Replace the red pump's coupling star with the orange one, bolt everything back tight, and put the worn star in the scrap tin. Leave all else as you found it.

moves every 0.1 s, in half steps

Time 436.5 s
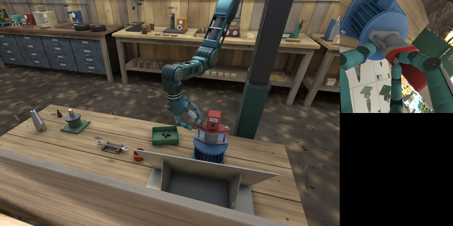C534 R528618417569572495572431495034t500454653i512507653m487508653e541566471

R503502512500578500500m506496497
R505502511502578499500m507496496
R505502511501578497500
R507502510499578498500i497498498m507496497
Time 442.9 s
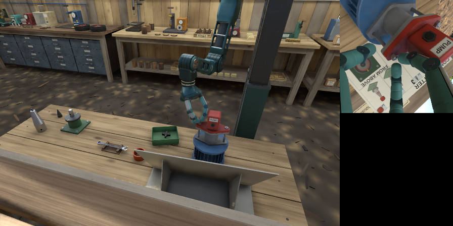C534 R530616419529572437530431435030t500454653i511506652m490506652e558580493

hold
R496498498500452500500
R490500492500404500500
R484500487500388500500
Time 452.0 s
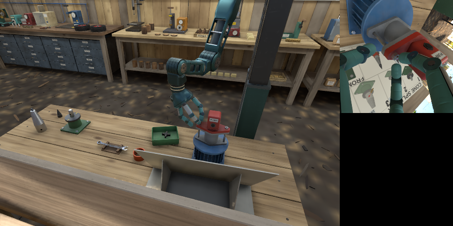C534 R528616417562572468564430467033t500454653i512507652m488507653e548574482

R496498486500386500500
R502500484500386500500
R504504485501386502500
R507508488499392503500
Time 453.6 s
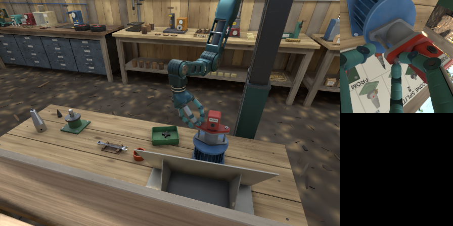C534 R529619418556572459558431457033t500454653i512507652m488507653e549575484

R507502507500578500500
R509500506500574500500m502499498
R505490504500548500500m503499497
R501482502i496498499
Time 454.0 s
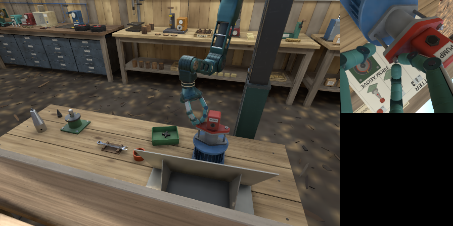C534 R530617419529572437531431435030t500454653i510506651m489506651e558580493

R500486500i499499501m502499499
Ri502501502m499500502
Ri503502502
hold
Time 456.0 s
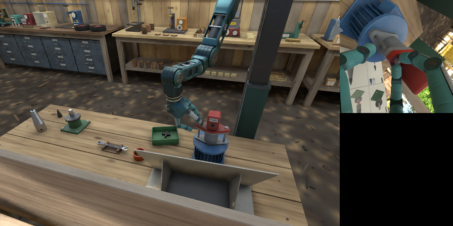C534 R528619417569572500572431501034t500454653i512507652m486508654e540564468

R502504513502578499500i496498498m505497499
R503504512502578499500m507496497
R505504511502578499500i498499501
R505504511502580499500m505497497
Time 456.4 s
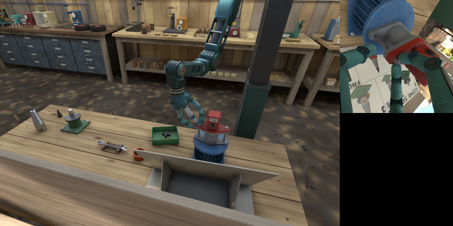C534 R529619418558572462561430462033t500454653i512507652m487507654e547573481

R507504510502580499500i498499501m503498497
R508504509502578499500i498499501m502499498
R510502508502572499500i497498500m501500498
R508492504502546499500i496498498
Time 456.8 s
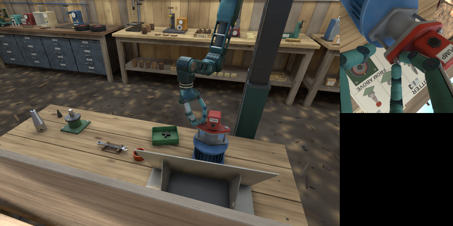C534 R530618419532572438533431436033t500454653i512507654m487507652e557579492

R503484501502512499500
R494488494500458500500i500500498
R486496490500410500500m500500501
R485498488500388500500i502501500
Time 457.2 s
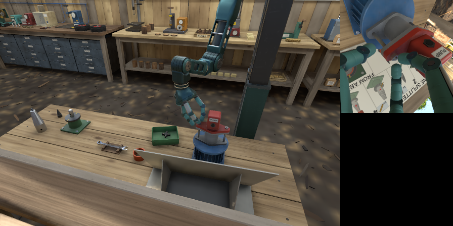C534 R529616418548572450551431449031t500454653i510506651m488507651e552577487

R491498487500386500500i502501501
R497500485500384500500
R500502486501384502500
R504504485501386502500
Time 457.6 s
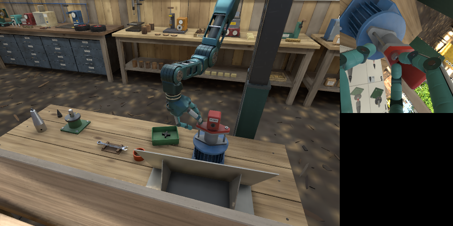C534 R528616416570572505572430505032t500454653i512507652m488507652e540563468

R507508488500394500500
R504512495500434500500
R501516502498482501500
R498512508498528501500
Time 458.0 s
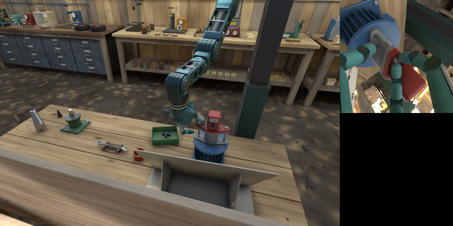C534 R529619415560572536562430537034t500454653i513508653m488507652e539554456

R496506512500560500500
R497504514500576500500i498499500
R499504513500580500500i497498499
R502504513502580499500i496497499m502499499
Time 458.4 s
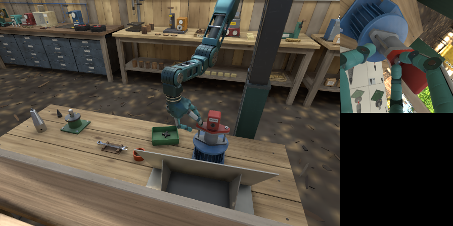C534 R528619416569572505572431506034t500454653i513508653m487508653e540563468

R502504513502578499500i495497498m503498499
R503504512502578499500i495497498m504498498
R505504511502580499500i495497497m505497497
R508504509500580500500m507496497
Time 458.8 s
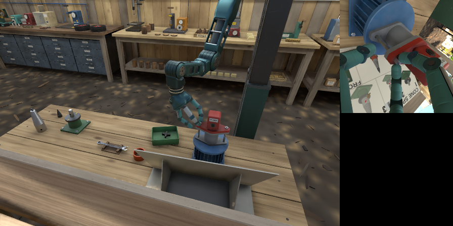C534 R528619418558572462561431461033t500454653i512507652m487507652e547573481

R510504508500578500500m507496497
R512504507502578499500m507496497
R511502505502574499500
R508492504501546497500
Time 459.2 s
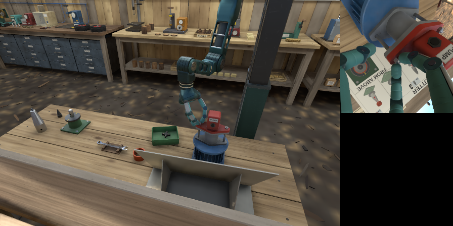C534 R529618419531572438533431436031t500454653i511507652m489506652e557580492

R504484502501518497500m505497498
R500488500m502499500
Rm497502502
R500498500500500500500m496502502
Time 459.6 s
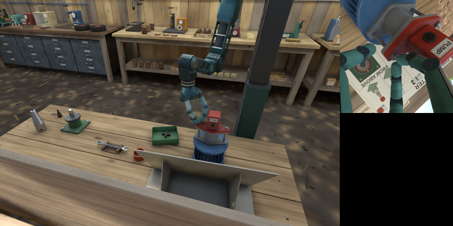C534 R530616419530572437530431435027t500454653i508505650m491505652e558580493

Rm496502502
Ri501501501m497502501
R501500502i503502502
Ri504502502
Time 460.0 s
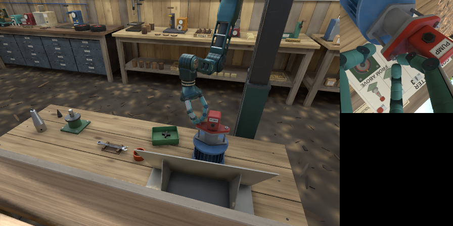C534 R530616419529572437530431435031t500454653i509505651m488507653e558580493

hold
Ri502501501
hold
hold
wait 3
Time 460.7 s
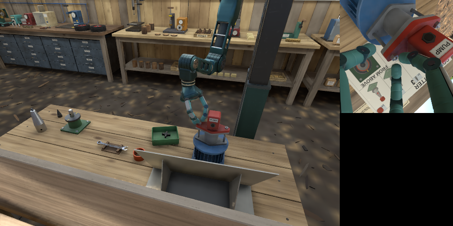C534 R530616419529572437530431435033t500454653i512507653m488507653e558580493

R493500493500452500500
R487500487500404500500
R484500487500388500500
R488500486500386500500
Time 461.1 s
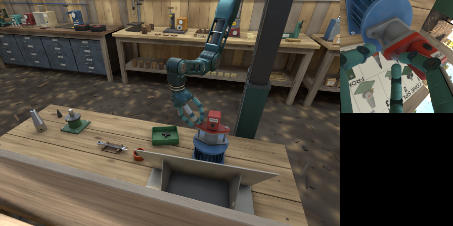C534 R528616417562572468563430467033t500454653i512507653m488507653e547574482

R494500484500384500500
R502500484499386503500
R506502487499386503500
R507506488499394503500
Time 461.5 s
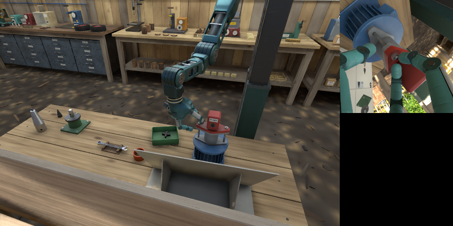C534 R528616416567572519569430520033t500454653i512507653m488507653e539559463

R504514492500432500500
R502518499500480500500
R496512508500528500500
R496506512498562501500
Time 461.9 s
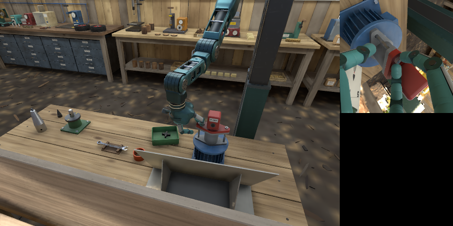C534 R528619415561572533563430534035t500454653i514508653m487507653e539554457

R497504514498578501500i497498498
R500504514500580500500i496498498m502499499
R502504513502578499500i495497497m503498498
R502504511502578499500m505497497
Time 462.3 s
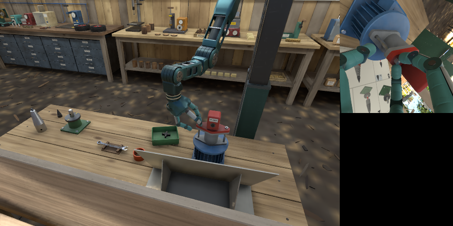C534 R528619417569572495572431496034t500454653i512507652m486508653e541566471

R502504511502580499500i496498499m506496497
R505504511500580500500m507496497
R507504510500578500500i496498500
R510504508502578499500i495497499
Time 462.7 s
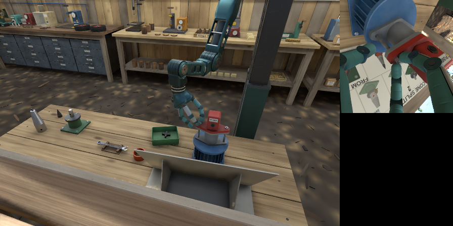C534 R528619418552572454555431454033t500454653i513508653m489506652e549575484

R512504507502578499500m504498499
R512502507502574499500i493496498m502499500
R508492504501548497500i493496497m501500501
R502484499499510498500i493496496m500500501
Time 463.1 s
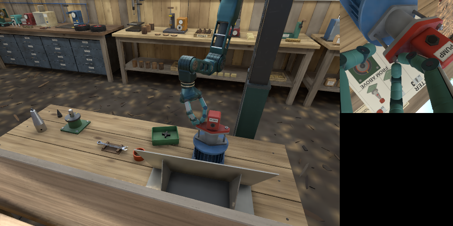C534 R530617419530572437531430435029t500454653i509505652m490506653e558580493

R494488494500456500500i497498497m499501500
R488496489502412499500i502501500
R487500487502390499500i505503502
R489500488500386500500i505503502
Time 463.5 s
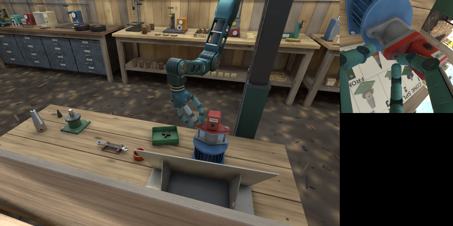C534 R529616417558572462560430460030t500454653i509505651m488507653e547574482

R496498486498384501500
R502500484499384503500i502501501
R504504485501386502500
R507508488501394502500
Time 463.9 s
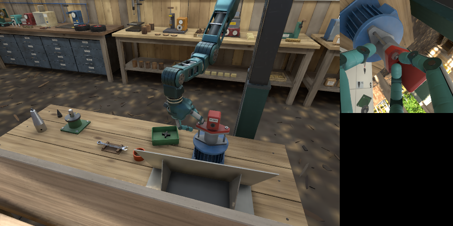C534 R528616415567572519569430520033t500454653i512507652m488507653e539559462

R504514495500434500500
R501518502500480500500
R498512508498528501500
R496504512498562501500
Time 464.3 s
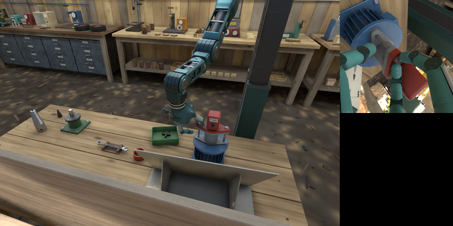C534 R528619415563572529565431530034t500454653i514508653m487507653e539554457

R498504516500576500500i497498500
R499504513500578500500i496498499
R501504512500578500500i496497499m502499499
R503504512502580499500i496497498m503498498
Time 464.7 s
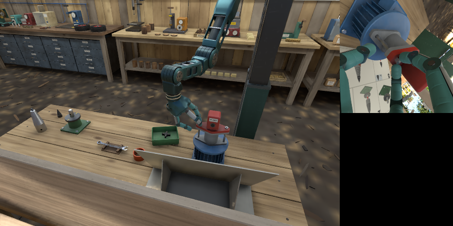C534 R528619417568572490572431491034t500454653i513507653m487508653e541566471

R505504511502580499500i495497497m504498498
R507504510502580499500m505497498
R510504508502580499500i495497497m505497498
R512504507500578500500
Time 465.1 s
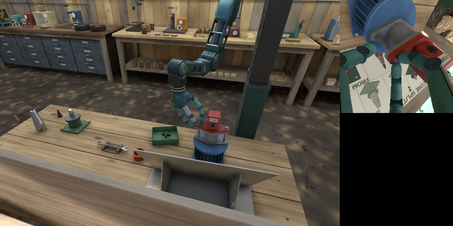C534 R528619418552572455555431453032t500454653i512507652m489506652e549575484

R511504505500578500500m503498499
R511504505501574497500m502499500
R508494502501546497500m501500500
R503484501500518500500m500500501
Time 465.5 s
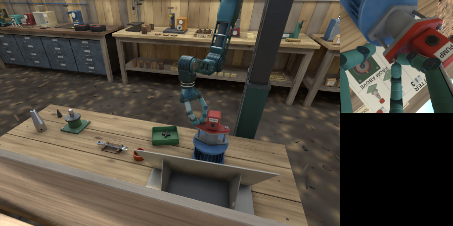C534 R530618419531572438532430436030t500454653i509505651m489506652e558580493

R499488498m499501500
R500494500
R501498502
hold
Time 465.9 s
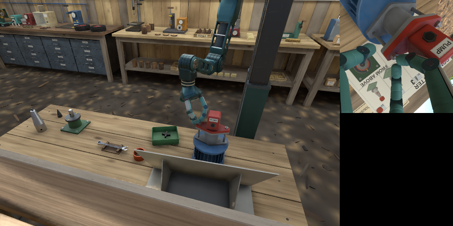C534 R529616418529572437531431435029t500454653i508504650m488507652e558580493

hold
hold
Ri503502502
Ri504502502
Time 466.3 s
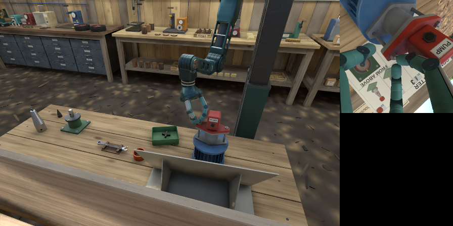C534 R530616418529572437531431435029t500454653i508505650m488507652e558580493

Ri504502502
hold
hold
hold
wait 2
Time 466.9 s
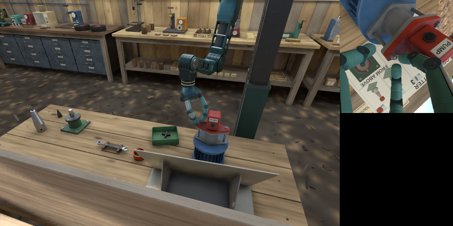C534 R530616418529572437531431435032t500454653i511507652m488507652e558580493

hold
R495500496500454500500
R489500491500406500500
R484500487502386499500
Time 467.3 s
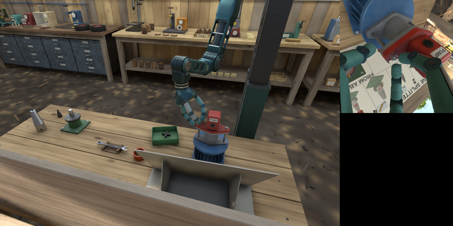C534 R529616418554572456555430455032t500454653i511507652m488507652e551577487

R487500484502384499500
R494500484500384500500
R502500484499386503500
R506502487499386503500
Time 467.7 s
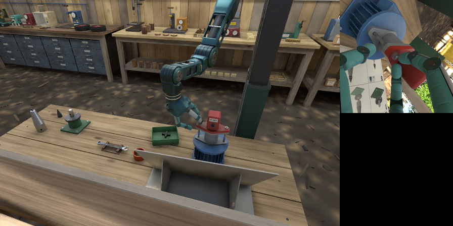C534 R528616416569572512571430512032t500454653i511507652m488507652e540563467

R507506488498394501500
R506514494500432500500
R501518502500482500500
R496514508498530501500
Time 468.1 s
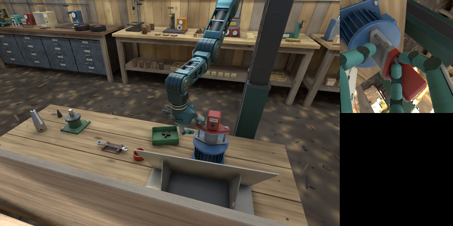C534 R529619415559571538560430538033t500454653i512507652m488507652e539553456

R495506511498562501500i500500501
R497504514500576500500
R500504514500578500500i499499500m503499499
R502504513502578499500i497498499m504498499
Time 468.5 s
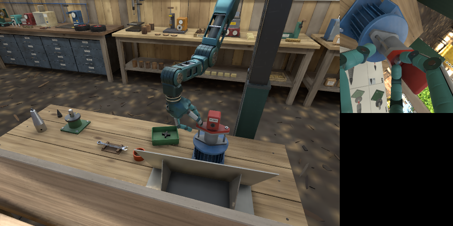C534 R528619416569572505572431506035t500454653i513508653m486508653e540563468

R503504512502578499500i496498498m506497498
R503504512502578499500i495497498m507496498
R503504512502580499500i495497497m507496497
R507504510502580499500i495497497
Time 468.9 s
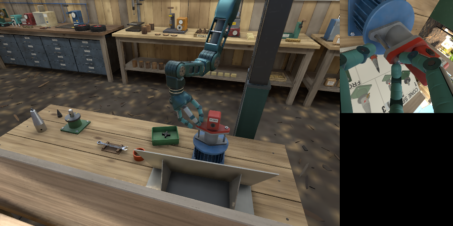C534 R529619418559572462561430462033t500454653i512507653m488507653e547573481

R508504509502578499500i495497496m506497496
R508504509502578499500i495497497m505497497
R508502509502574499500m503498497
R506492506502548499500i495497499
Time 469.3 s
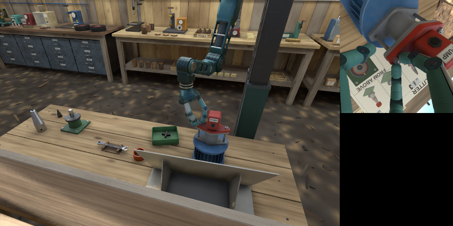C534 R529619418534572439536430438032t500454653i512507652m488507652e557579492

R501482502500510500500m502499498
R492486496500456500500i498499501
R486494490502410499500i502501502m498501502
R487500487502390499500i504502501m497502502
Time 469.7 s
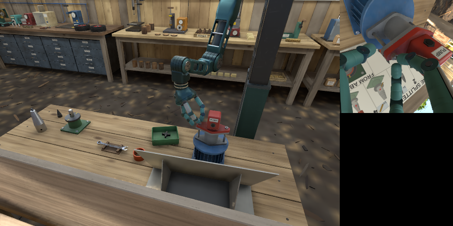C534 R529616418549572451551431449028t500454653i509505652m490506650e551577486

R490500485500386500500
R497500485500384500500
R500500486498384501500
R506504487498386501500
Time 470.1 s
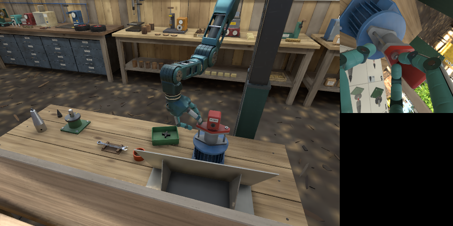C534 R528616416570571504571430505032t500454653i511507652m488507652e540563467

R507508488499394503500
R506514494501432502500
R500518500501480502500
R498512508500530500500
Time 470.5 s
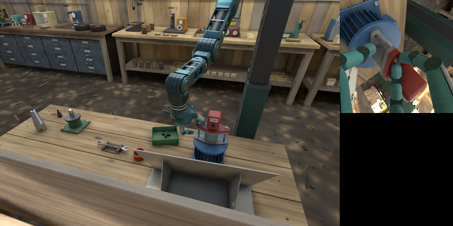C534 R528619415559572537562430537034t500454653i513508652m487507652e539553456

R496506512498562501500i500500501
R497504514498576501500i498499500m501500501
R499504513500580500500i497498500m502499501
R502504513502580499500i496498499m504498500
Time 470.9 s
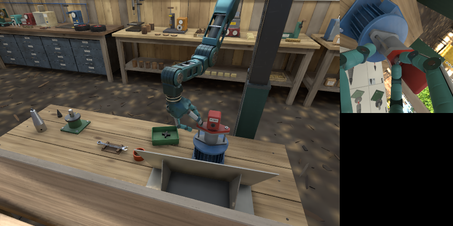C534 R528619417569572500572431500034t500454653i512507653m486508654e540563467

R502504513502580499500i496498498m505497499
R503506512502578499500i496498498m507496497
R505506511502578499500i496498497m507496496
R507506510502580499500m506497496
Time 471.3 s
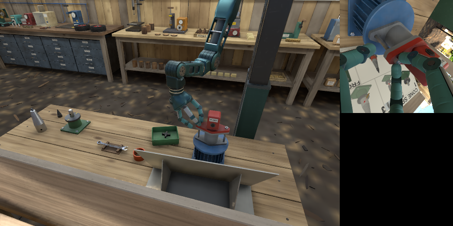C534 R529619418559572463561430462033t500454653i512507652m488507653e546573481

R507506510502580499500i497498497m504497497
R508504509502578499500i497498498m504498497
R509502506502572499500m503498497
R506492506502548499500i497498500
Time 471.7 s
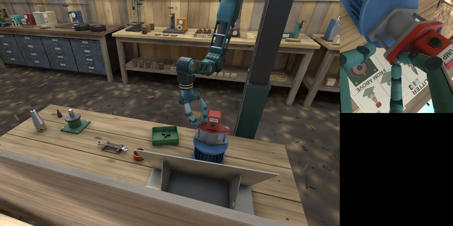C534 R530619418532572438533430436033t500454653i512507651m488507652e556579492

R502482503
R499486503500504500500i498499501m501500500
Ri501501501m498501502
Ri502501501
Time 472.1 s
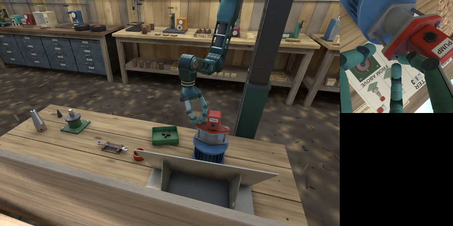C534 R529616419529572437531431435030t500454653i510506652m490506651e558580493

Rm498501502
R500498500500492500500
R494498494500452500500
R491500489500410500500
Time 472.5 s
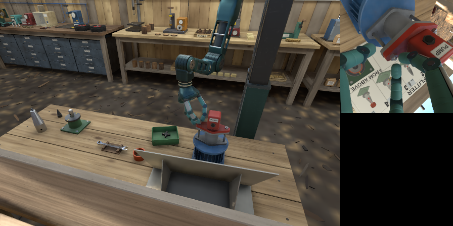C534 R529616418544572446545430444032t500454653i511507653m488507653e555579491

R487502487500390500500
R490502485500386500500
R494500484501386502500
R500498486501384502500
